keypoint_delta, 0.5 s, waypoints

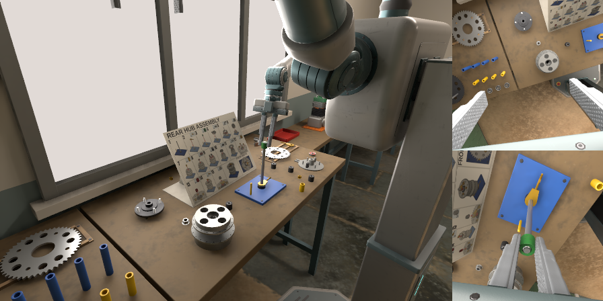R 155 368 923, -14 95 -27, 89 1 -45, 22. L -163 -70 615, 0 100 0, 78 0 63, 128. Base. Camera 579, 0 40 92, 100 -1 0

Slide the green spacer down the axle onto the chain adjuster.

R500609501520499490481499510 L500500500499500501499500501 B500500500
